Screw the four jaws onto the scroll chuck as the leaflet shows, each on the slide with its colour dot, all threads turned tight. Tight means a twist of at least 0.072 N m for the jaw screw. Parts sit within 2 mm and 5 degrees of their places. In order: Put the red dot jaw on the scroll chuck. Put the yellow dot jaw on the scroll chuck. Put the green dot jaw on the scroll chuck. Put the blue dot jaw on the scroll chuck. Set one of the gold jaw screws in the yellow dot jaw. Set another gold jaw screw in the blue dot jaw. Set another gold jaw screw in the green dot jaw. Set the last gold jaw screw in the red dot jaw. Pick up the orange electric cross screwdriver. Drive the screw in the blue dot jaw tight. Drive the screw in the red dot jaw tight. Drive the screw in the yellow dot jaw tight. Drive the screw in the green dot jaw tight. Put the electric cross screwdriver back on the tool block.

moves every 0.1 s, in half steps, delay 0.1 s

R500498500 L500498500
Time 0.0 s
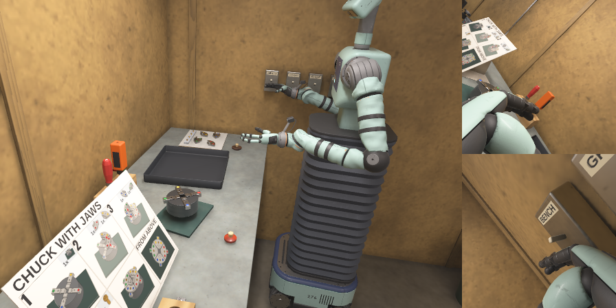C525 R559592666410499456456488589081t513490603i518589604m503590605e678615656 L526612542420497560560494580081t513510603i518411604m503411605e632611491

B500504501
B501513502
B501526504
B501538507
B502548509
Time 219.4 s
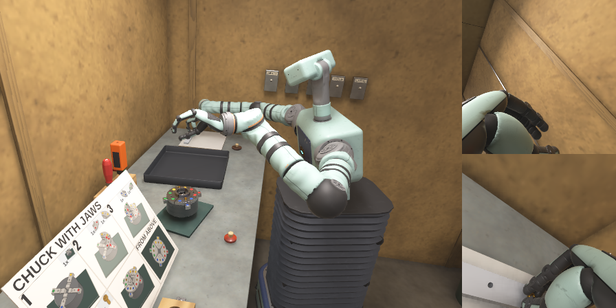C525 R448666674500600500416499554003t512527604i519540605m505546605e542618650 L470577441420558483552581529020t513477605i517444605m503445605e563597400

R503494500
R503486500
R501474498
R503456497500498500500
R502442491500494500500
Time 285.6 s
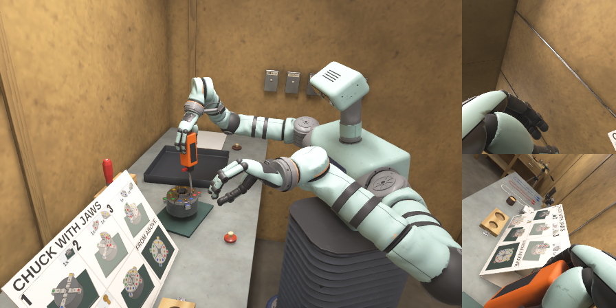C525 R471602473497600493450493414035t519508605i516556606m503554606e506604551 L500577366426558467545580539020t513477605i517444605m503445605e599597346

R512486548498538500500t497543487e511490540
R512490550500534500500
R510502535500518500500t497543487
R508512519
R503508508
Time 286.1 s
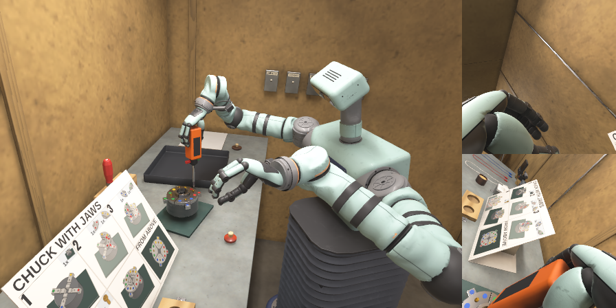C525 R474603483495600493432491427035t515508605i516556606m503555606e510603561 L501577366425558466545581539020t513477605i517444605m503445605e599597346

hold
Rt499543486
hold
hold
R502496502
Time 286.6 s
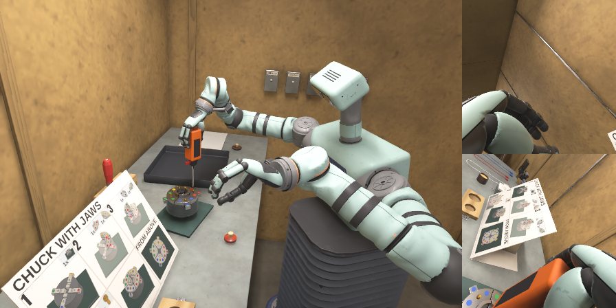C525 R474603483495600493432492427035t511508604i516556606m503556606e510603562 L500577366426558466545581539020t513477605i517444605m503445605e599597346

R502502502
R502508500
R502508500
R502504500
hold
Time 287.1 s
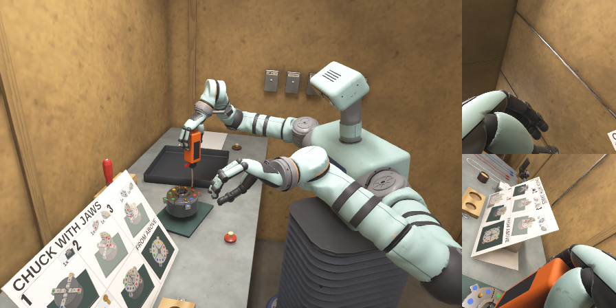C525 R473606483495600493432492427035t510508604i516555606m503556606e510605562 L500577366426558466545581539020t513477605i517444605m503445605e599597346

hold
Rt504542487i500472487m502480490
hold
hold
R504492502
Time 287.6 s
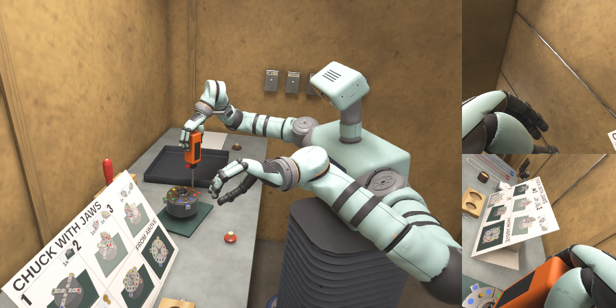C525 R473606483495600493432492427035t510508604i519555606m509556606e510605562 L500577366426558466545581539020t513477605i517444605m503445605e599597346

R504490500t506542487m495480490
R507490495
R511492491t508542487
R509494493
hold
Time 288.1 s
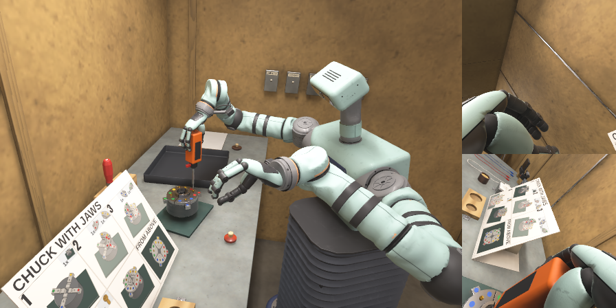C525 R475605482495600493432492427035t512508604i518555606m502556606e509604561 L500577366426558466545581539020t513477605i517444605m503445605e599597346

R504500500
R504502502
R502500502
hold
hold
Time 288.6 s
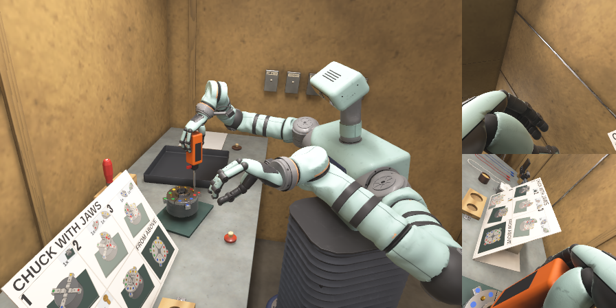C525 R475606482495600493432492427035t513508604i518556606m502555606e510605561 L500577366426558466545581539020t513477605i517444605m503445605e599597346

hold
hold
R504490502
R504486502
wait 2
R497494506
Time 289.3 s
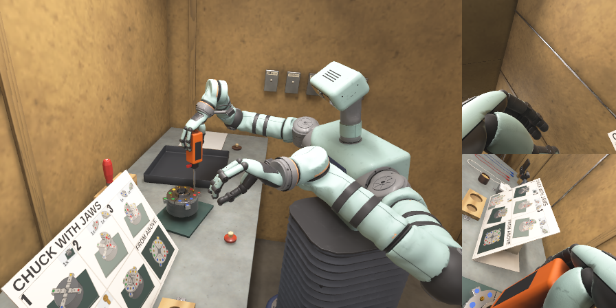C525 R475605482495600493432492427035t513508604i518556606m502555606e509604561 L500577366426558466545581539020t513477605i517444605m503445605e599597346

R493494511
hold
R500496504
R502500502
R504502500
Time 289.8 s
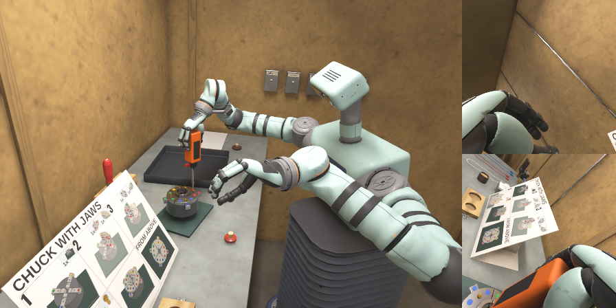C525 R473605483495600493432492427035t513508604i518556606m502555606e510604562 L500577366426558466545581539020t513477605i517444605m503445605e599597346

hold
Rt502543487i498472486
R502496502
hold
hold
hold
R502496500
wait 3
R502502500
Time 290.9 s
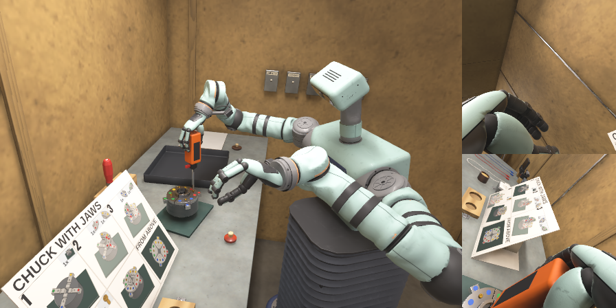C525 R473606483495600493432492427035t513508604i518555606m502556606e510605562 L500577366426558466545581539020t513477605i517444605m503445605e599597346

R502508500
R502508502
R500508502502502500500
R500508500
R502508498500500500500
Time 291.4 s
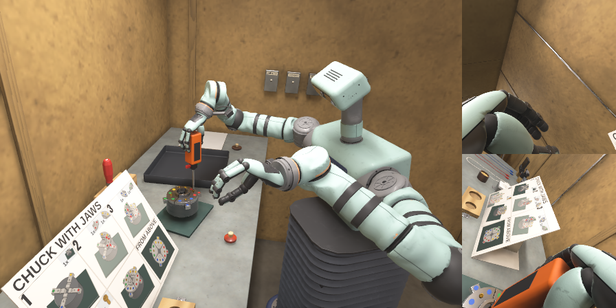C525 R474606483495600494431492428035t513508604i518556606m502556606e510605562 L501577366425558466545581539020t513477605i517444605m503445605e599597346

R504508498
hold
R504506498
R504506498
R502508500
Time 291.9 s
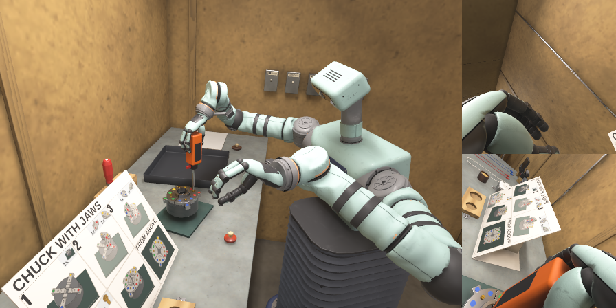C525 R474606482495600493431492428035t512508604i518555606m502556606e510605561 L501577366425558466545581539020t513477605i517444605m503445605e599597346

hold
hold
hold
hold
R502508500500502500500
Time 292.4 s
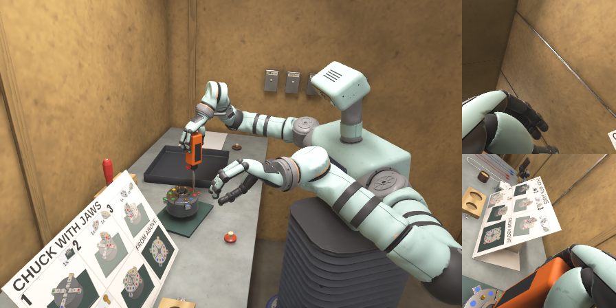C525 R474607482495600494431492428035t512508604i518555606m502556606e510605561 L501577366425558466545581539020t513477605i517444605m503445605e599597346

hold
hold
hold
hold
hold
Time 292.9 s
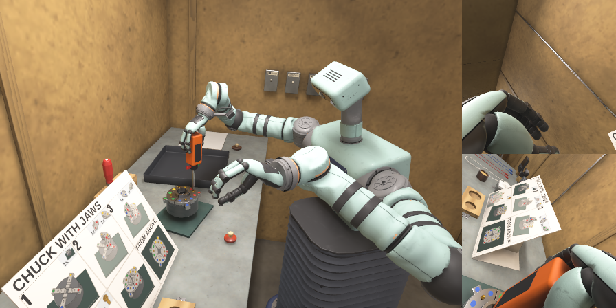C525 R475607482495600494431492428035t511508604i518555606m502556606e510605561 L501577366425558466545581539020t513477605i517444605m503445605e599597346

hold
R502508502
hold
hold
hold
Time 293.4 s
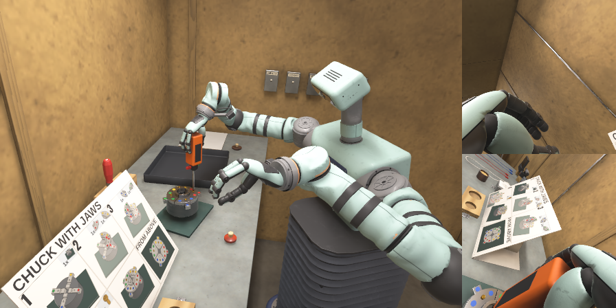C525 R475607482495600494431492428035t511508604i518555606m502556606e510605562 L501577366425558466545581539020t513477605i517444605m503445605e599597346

hold
hold
R500508502
hold
hold
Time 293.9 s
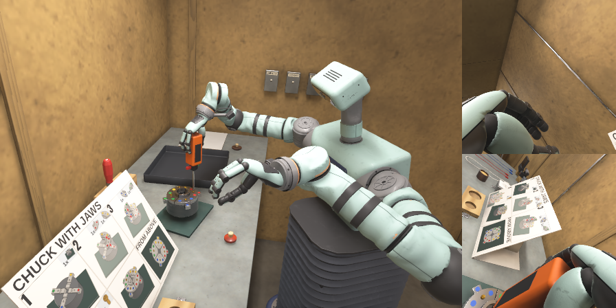C525 R474607482495600494431492428035t511508604i518555606m502556606e510605562 L501577366425558466545581539020t513477605i517444605m503445605e599597346

Rt505543487i499471486m502480490
hold
R502508500500502500500
Ri501472487m504479489
R500508502
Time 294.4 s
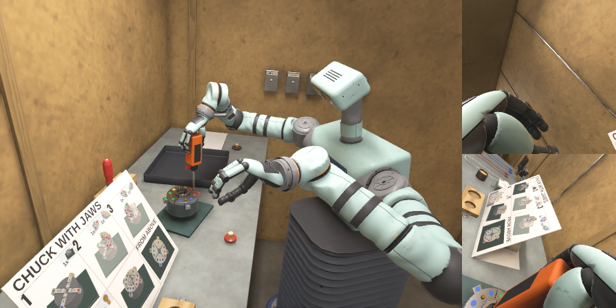C525 R475607482495600494430492429035t512508604i515556606m501555606e510605561 L501577366425558466545581539020t513477605i517444605m503445605e599597346

hold
Ri500472486m498482491
R502508502
hold
Rt509542487m497480490
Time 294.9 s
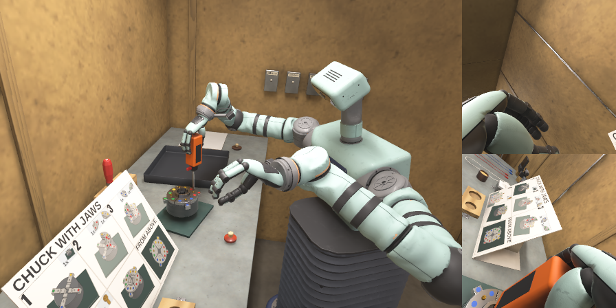C525 R475607481495600493431492428035t508509604i517555606m507557606e510605562 L501577366425558466545581539020t513477605i517444605m503445605e599597346

hold
Rt512541487m498479490
hold
R497510506t513542487m500478489
R500496504500500500500
Rt514542487
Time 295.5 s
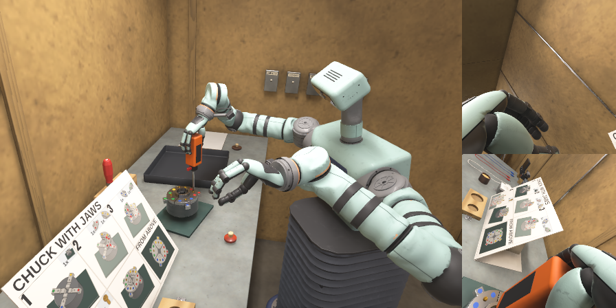C525 R475607481497600492432492427035t508509604i517556606m504558606e510606562 L501577366425558466545581539020t513477605i517444605m503445605e599597346

hold
hold
hold
R504496502502490502500
R504496502500474502500t515542486
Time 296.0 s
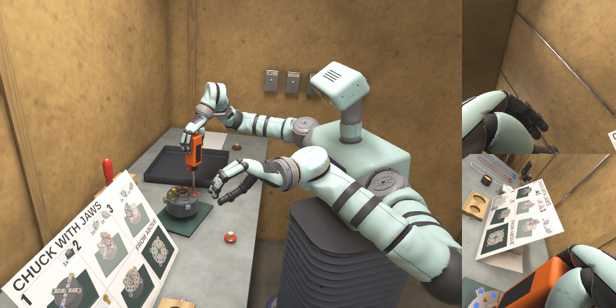C525 R475607481497600492436492423036t509508604i516556606m504557606e510606562 L501577366425558466545581539020t513477605i517444605m503445605e599597346

R504496504500468502500
R506494503500468500500
R506494501500472500500
R506492501500476500500t505543486i501472487m501482491
R508486501498484498500
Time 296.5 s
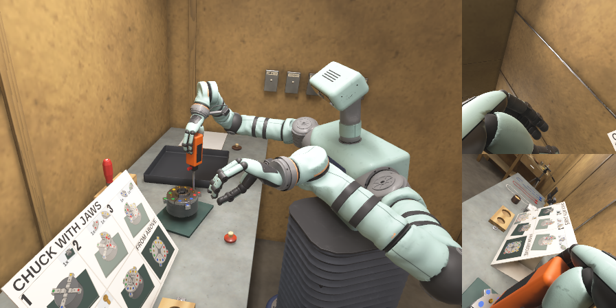C525 R475607482498600492462492408035t519508604i516556606m502554605e509609560 L500577366426558466545581539020t513477605i517444605m503445605e599597346

R506482501498494498500t501543486
R504480500500502498500
R500478502500506498500t497543487i500471486
R489480507500510500500
R476486511500516500500t495543487
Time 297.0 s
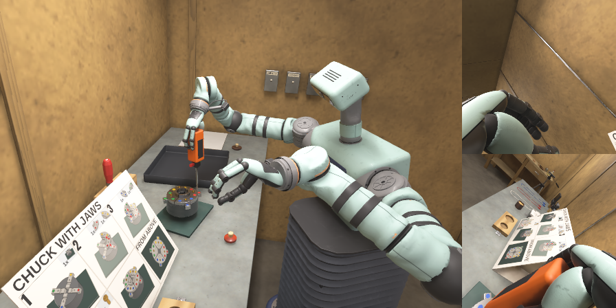C525 R474603482499600492460492409034t520508604i516556606m501553605e509605559 L500577366426558466545581539020t513477605i517444605m503445605e599597346

R470488517500528500500
R463488520500540500500e500494500
R455486525500540502500t496543486
R451488524500534502500
R464500518500520502500
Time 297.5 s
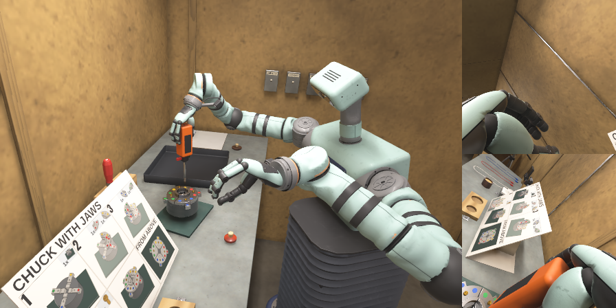C525 R462601487497600492434492426035t516508604i516556606m501554605e509602560 L500577366426558466545581539020t513477605i517444605m503445605e599597346

R481514510t498543486m503482490
R493510505
hold
Rt498543487m505481490
hold
